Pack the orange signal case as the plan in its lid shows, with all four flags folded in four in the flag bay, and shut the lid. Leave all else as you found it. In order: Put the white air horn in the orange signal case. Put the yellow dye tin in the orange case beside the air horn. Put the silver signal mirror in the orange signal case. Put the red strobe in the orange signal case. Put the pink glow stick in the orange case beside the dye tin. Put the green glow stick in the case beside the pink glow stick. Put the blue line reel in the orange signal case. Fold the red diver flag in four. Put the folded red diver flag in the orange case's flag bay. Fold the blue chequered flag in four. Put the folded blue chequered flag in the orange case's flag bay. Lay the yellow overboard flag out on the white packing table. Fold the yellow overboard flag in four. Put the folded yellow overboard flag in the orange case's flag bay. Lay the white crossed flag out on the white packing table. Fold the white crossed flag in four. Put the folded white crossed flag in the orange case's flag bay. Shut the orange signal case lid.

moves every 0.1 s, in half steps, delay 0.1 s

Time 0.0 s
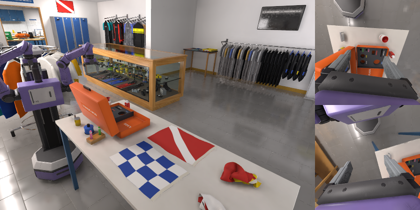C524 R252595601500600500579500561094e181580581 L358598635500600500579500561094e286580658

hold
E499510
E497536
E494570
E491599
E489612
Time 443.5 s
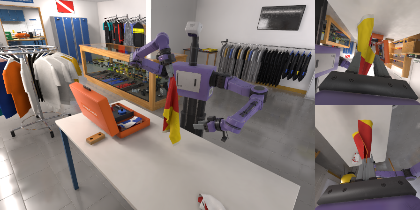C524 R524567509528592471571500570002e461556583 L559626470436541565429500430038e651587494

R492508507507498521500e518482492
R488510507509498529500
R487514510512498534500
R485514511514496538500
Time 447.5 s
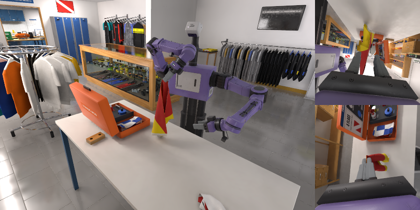C524 R513575516440580505548531582002e495530580 L559626470436541565429500430038e651587494

hold
hold
hold
hold
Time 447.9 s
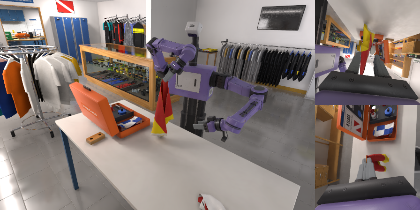C524 R513575516440580505548531582002e495530580 L559626470436541565429500430038e651587494

hold
hold
hold
hold
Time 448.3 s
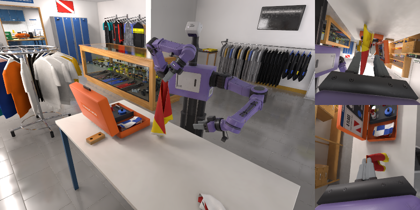C524 R513575516440580505548531582002e495530580 L559626470436541565429500430038e651587494

hold
hold
hold
hold
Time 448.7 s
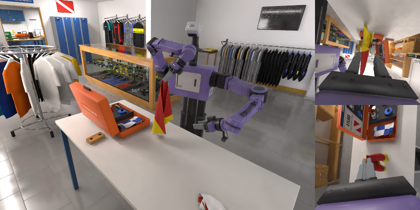C524 R513575516440580505548531582002e495530580 L559626470436541565429500430038e651587494

hold
hold
hold
hold
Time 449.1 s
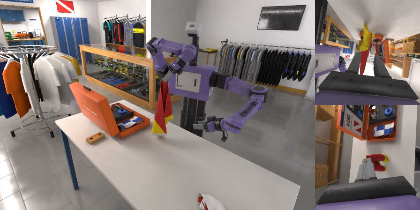C524 R513575516440580505548531582002e495530580 L559626470436541565429500430038e651587494

hold
L496506505
L490514510
L478528519501498502500
L469540526502496503500
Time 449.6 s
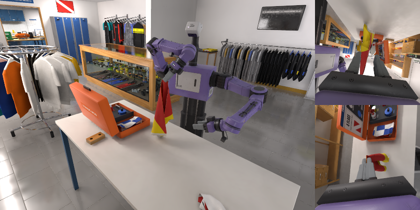C524 R513575516440580505548531582002e495530580 L558627470436541565429500430038e651587494

L458554535
L450564542504494503500
L446568546505494504500e487534498
L444572547505494504497
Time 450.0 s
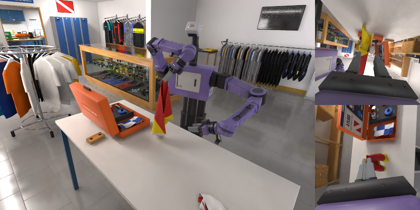C524 R513575516440580505548531582002e495530580 L552635476434539564431500428038e650590493

L444572547503494505500
L444574547502494503500
L444570547502494503500
L444566547
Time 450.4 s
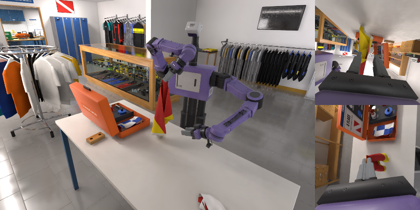C524 R513575516440580505548531582002e495529580 L543646483431536563433500426035e647595493

L445560549
L446554546501498502500
L451546543
L455538539
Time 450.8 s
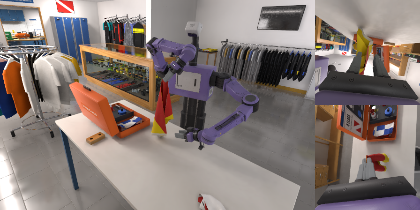C524 R513575516440580505548531582002e495529580 L535656491430534562434500425035e641600492

L464528529
L475518521
L486510512
hold
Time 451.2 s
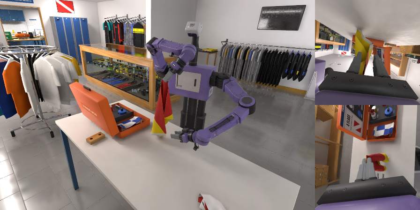C524 R513575516440580505548531582002e495529580 L530660495429534562434500425035e637603492

L497502504
hold
hold
L495500503
L491502505500500500497
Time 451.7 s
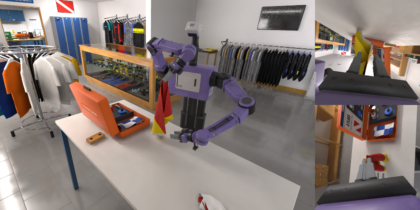C524 R513575516440580505548531582002e495529580 L529660496429534562434500425035e637604492

L481504511
L472508516501498502497
L463512520
L459514525501496502500
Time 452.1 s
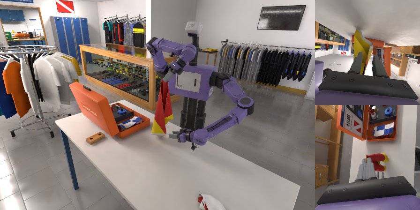C524 R513575516440580505548531582002e495529580 L526661497429534562434500425031e635604491

L457514529
L457516529503498501500
L458516531
L459516530
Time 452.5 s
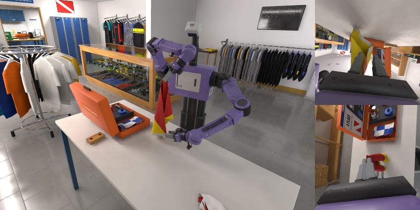C524 R513575516440580505548531582002e495529580 L520664502428533561435500424031e631607491

L464514529
L467514527
L475510521e487516505
L483508514e490512503
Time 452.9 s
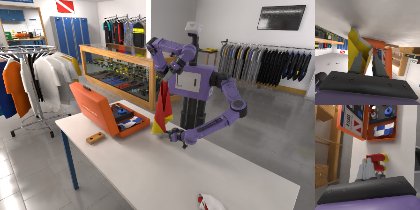C524 R513575516440580505548531582002e495529580 L514666506428532562435500424031e626609492

L490504508
hold
hold
hold
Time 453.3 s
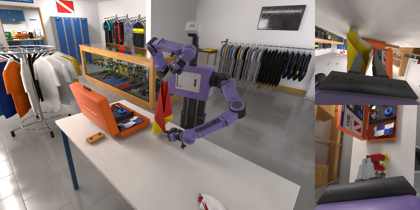C524 R513575516440580505548531582002e495530580 L512667508428532561435500424031e625610492

L500500500500500500468
hold
L500500500
hold
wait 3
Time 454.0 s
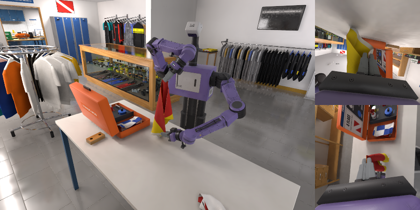C524 R513575516440580505548531582002e495530580 L512667508428532561435500424006e624610492

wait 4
R499500503502496499500 L503496501497500499500
R497500504503490498500 L506494499496500497500
R495502507506482499500 L512486498495500496500
R493504508508472498500e475500512 L517482497493500492500
R491504512511464496500e468500516 L524474498492500490500
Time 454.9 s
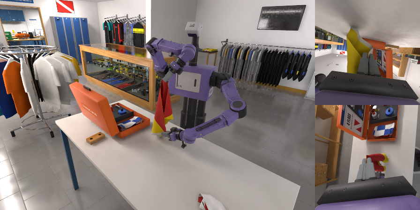C524 R513575516440580504545529584002e494530580 L513666507428534561435500424006e625609492

R490506515516458496500 L529470498490502487500
R491506517518454495500 L532468496490502487500
R491508517518452495500 L532466496489502485500
R488508516518450495500 L531466494488502486500
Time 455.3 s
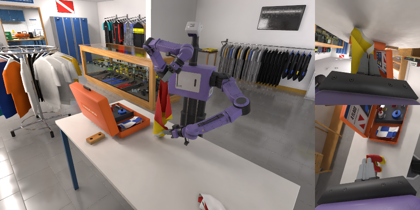C524 R512576518442581498527522594002e488531583 L517662507430541559435500424006e629603490

R488508516517450493500 L531466494488502486500
R488508516517450493500e446524514 L531466494488502486500
R491508517517450493500e448526513 L532466496490502487500
R492508518516452496500e450530512 L534466495489502485500
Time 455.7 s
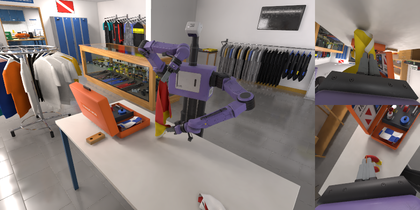C524 R510578521447584490502513599002e479535584 L522657506434549557435500424006e633594489

R492508518516450496500 L534466495489502485500
R492508518516452496500 L536464494489500485500
R490510519516452496500 L537464497489500485500
R491514521513452495500 L542464497489500484500
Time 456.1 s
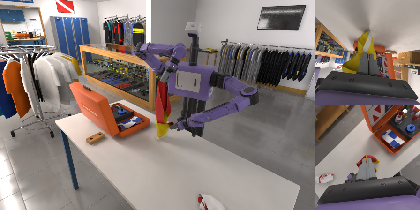C524 R509579523452586484476505597002e471540586 L527651505438557554434500425006e637586489

R493518524511452496500e452540520 L547464501489502481500
R494522526509452495500e452542520 L552464503490502478500
R495526528509454495500 L555462504490502478500
R495526528506454494500 L558460505492500477500
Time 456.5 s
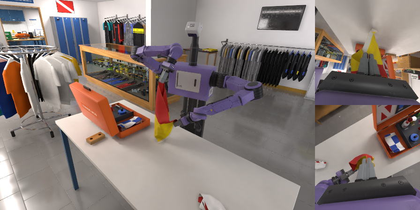C524 R508581527460589478452499588002e464546589 L534646505444566550434502425006e642578491

R495528528506454494500 L558460505492500477500e537460521
R496528530506454494500 L558460505492500477500
R496528530506454494500 L558462505492500477500
R498528529506454494500 L560462505491502475500
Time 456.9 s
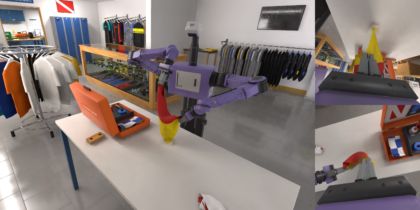C524 R507586531469591472432499573002e456555592 L543640505452574547435506424006e647571494

R498528529506454494500 L560462505491502475500
R497528531507454496500e467572519 L560460505491502475500
R497528531507454496500e469570522 L559460504491500475500
R497528531506454494500 L558462505492500477500
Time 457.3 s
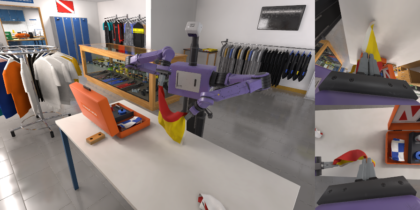C524 R507590536479593469416499554002e451565595 L552634505462582542436509424006e653566497

R499528531505456493500 L556464506492500477500
R499530531504458491500 L555468508494500476500
R499530531506458490500 L553470509493502474500
R501532531507460487500e481552545 L551476510494502473500
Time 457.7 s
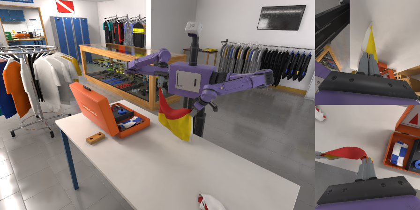C524 R506594540490594467405501532002e447576599 L561628506471588538437513423006e657562501

R503532530506462485500e482542554 L550478511494502473500
R503532530506462483500e482534563 L550482511494500473500
R504532532506462483500e482528567 L550482511494500473500
R504532532506462483500e487524567 L548482512494500473500
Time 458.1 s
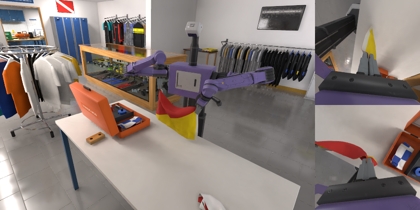C524 R507599545503595469401507512002e444583607 L569625507484592535439519423006e659559504

R504532532506462483500e490516568 L548482512494502473500
R502532533506462483500e492512571 L548482512493500474500
R502532533506462483500e493508570 L547480510493500474500
R503530535505462484500e497502568 L550480511493500474500
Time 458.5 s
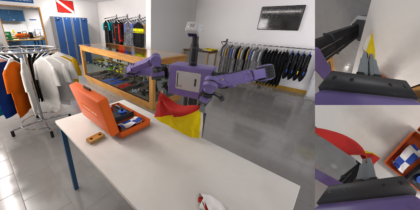C524 R507604550518595475402516492002e442586617 L576622509497595531442524422006e660556506

R502530533505462484500e501500559 L548480512495500475500
R501528531505466484500e502498554 L544482510495500475500
R501526527506470485500e503500542 L539484508496500480500
R501520522503476489500 L531488506497502483500e499490507
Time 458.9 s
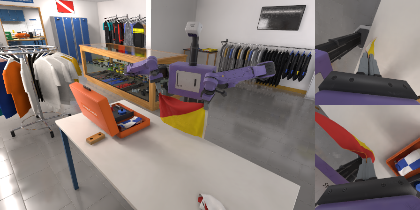C524 R508609555530594482407525474002e442587627 L584619511509596528446528421006e661553508

R502514515502482492500 L522492506498500488500
L514494504
hold
hold
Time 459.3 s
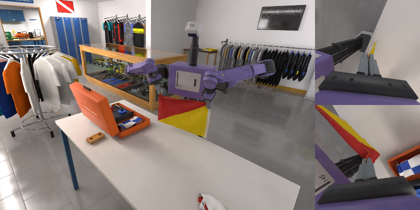C524 R508612558537592487412531464002e443587631 L588617512516595526448531420006e661551510

hold
hold
L500500500
hold
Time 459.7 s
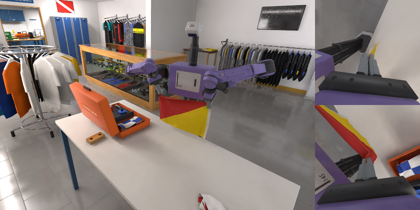C524 R508612558537592488412531463002e443587631 L588617512517595526448531420006e661551510

hold
hold
hold
hold
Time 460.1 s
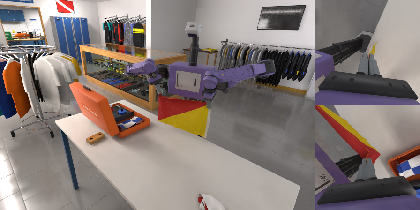C524 R508612558537592488412531463002e443587631 L588617512517595526448531420006e661551510

hold
hold
hold
hold
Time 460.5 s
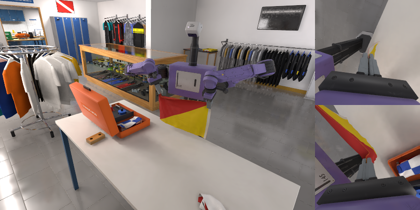C524 R508612558537592488412531463002e443587631 L588617512517595526448531420006e661551510

hold
hold
hold
hold
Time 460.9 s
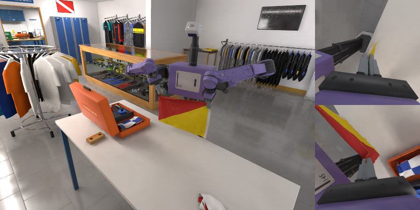C524 R508612558537592488412531463002e443587631 L588617512517595526448531420006e661551510

hold
hold
hold
hold
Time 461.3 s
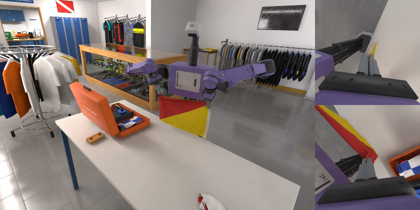C524 R508612558537592488412531463002e443587631 L588617512517595526448531420006e661551510

hold
hold
hold
hold
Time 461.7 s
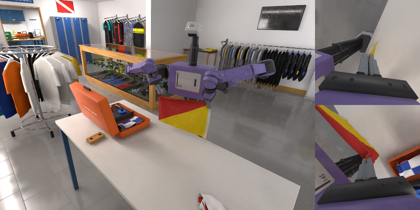C524 R508612558537592488412531463002e443587631 L588617512517595526448531420006e661551510

R498506501 L500504500
R498512501 L500510500
R498526501502498499500 L500518500502500499500
R501536502503498498500 L500526500503500498500
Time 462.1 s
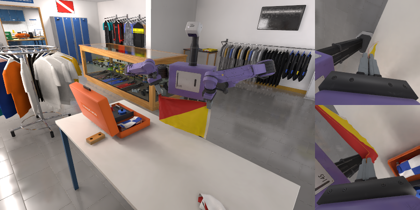C524 R508613558537592488412531463002e443588632 L588618512517595526448531420006e661551510

R500548500 L499534498
R498558497504500495500 L498542497503500498500
R494564490 L494548490503502498500
R489564481504502495500 L489550481505502497500
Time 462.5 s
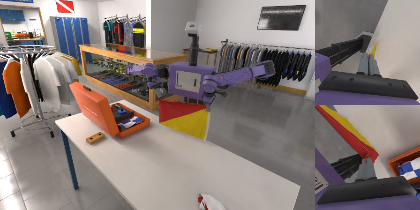C524 R508620558539592490413533463002e443589633 L588623511518594528448533421006e659552508

R482564469505502497500 L482552469505504497500
R476562456505502497500 L477556458
R469564449506502499500 L471558448503504498500
R466564443506504499500 L468562442502504499500e444520460
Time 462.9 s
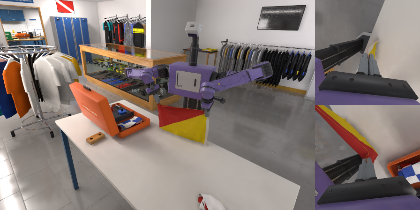C524 R505630553541591492413536465002e443593631 L585631507520593530448536423006e654553504

R466566439507504501500e504538454 L466564439502506499500e438526459
R464568435506504503500e506540449 L465568437e439530461
R462572432507504505500e508542445 L463570434500506500500e436534463
R458574429506504506500 L462574432
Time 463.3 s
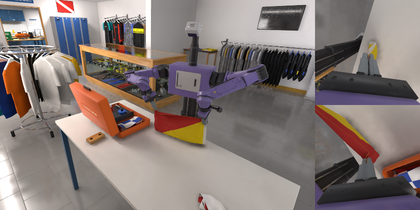C524 R500640544541591495413537468002e443598624 L580641497522593531446538425006e644556498

R457576428507506505500 L463574429498506501500
R459576427506506506500 L460576428
R459578427507506508500 L460576428498504501500
R459578427507506508500 L460576428498504501500
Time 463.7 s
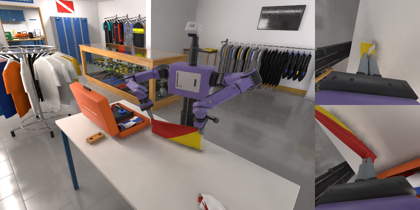C524 R493652533539592498411536472002e445604615 L574653487523593530444538426006e634562492

R459576427507506508500e526534435 L461574430498506501500
R457576428506504506500e530536435 L461574430
R457576428506504506500e535536432 L461576430498506501500
R457576428507504505500e538530428 L460576428
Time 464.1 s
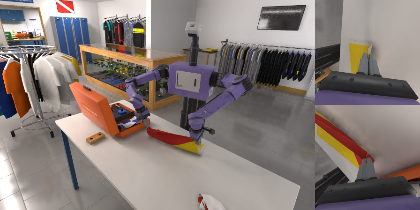C524 R487664522535594501409534476002e448609605 L567664476524593530442538428006e622570489

R457576428508506507500e543526426 L460576428498504501500
R460576428507506508500e547524424 L462574427498504501500
R462570432507506508500e550520426 L466568434498504501500
R467560441 L470560441498504501500
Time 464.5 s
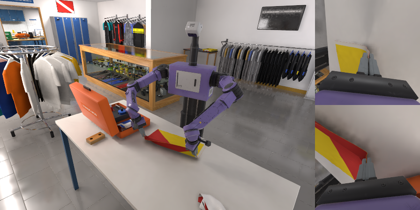C524 R480676511533594504408533480002e454613593 L561676465525592529441538429006e610581488

R474546453503504505500 L475546455498504501500
R481532467 L481534467
R489518481
hold
